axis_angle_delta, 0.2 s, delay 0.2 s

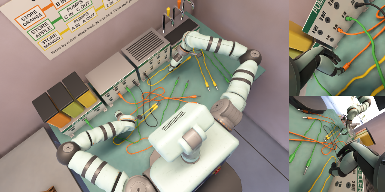R 445 -304 147, 12 1 -99, 1 100 1, 13, tips 15 22 91, 14 57 92, 5 37 62. L 445 106 44, 1 10 -99, -100 -1 -1, 20, tips 13 -23 105, 18 -55 105, 3 -56 105. Base. Camera 54 115 1104, 36 -17 -92, -64 -76 -10

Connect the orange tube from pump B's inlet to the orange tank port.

right position: 0.0 0.0 0.0; gripper: 1.3; thumb: 0.0 0.0 0.0; index: 0.0 0.1 0.0; middle: 0.0 0.0 0.0
left position: 0.1 -0.2 -2.8; gripper: 2.0; thumb: 0.0 0.0 0.0; index: 0.0 -0.1 0.0; middle: 0.1 0.0 0.0
base: 0.0 0.0 0.0
